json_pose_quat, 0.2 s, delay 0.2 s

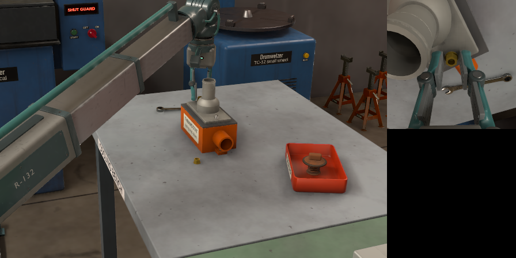R 701 540 104, 0 0 -100, -89 46 0, 21. Base. Camera 197 -816 635, 31 86 -40, 94 -33 2
{"arm": {"position": [0.701, 0.540, 0.104], "rotation": [0.000, 0.521, -0.853, -0.001], "gripper": 0.021}, "base": [0.000, 0.000, 0.000]}

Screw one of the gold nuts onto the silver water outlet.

{"arm": {"rotation": [0.001, 0.859, -0.512, -0.002]}}
